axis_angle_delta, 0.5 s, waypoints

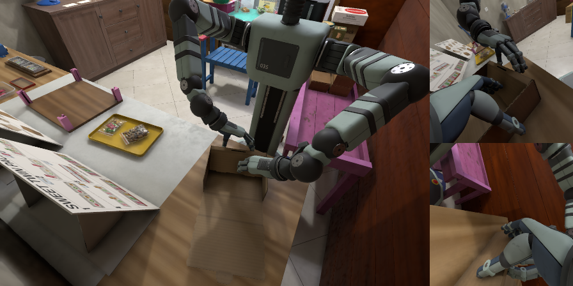R 458 25 854, 17 28 -94, -55 82 15, 81, tips 14 -10 104, 17 88 104, 3 89 106, -10 89 102. L 503 117 850, -31 -10 -94, -16 99 -6, 81, tips 13 9 104, 18 -83 106, 3 -89 106, -10 -89 102. Base. Camera 911 186 1380, -60 -33 -73, -51 86 3

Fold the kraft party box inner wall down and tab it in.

right position: 0.1 0.0 -0.1; rotation: 0.91 -0.30 0.28 0.2; gripper: 8.0; thumb: -0.1 0.1 0.0; index: 0.0 -0.1 0.1; middle: 0.0 0.0 0.0; ring: -0.1 0.0 0.0
left position: -0.4 -0.2 0.0; rotation: 0.65 0.31 -0.69 0.2; thumb: 0.0 0.0 0.1; index: 0.0 0.2 0.1; middle: 0.0 0.1 0.0; ring: 0.0 0.0 0.0
base: 0.0 0.0 0.0
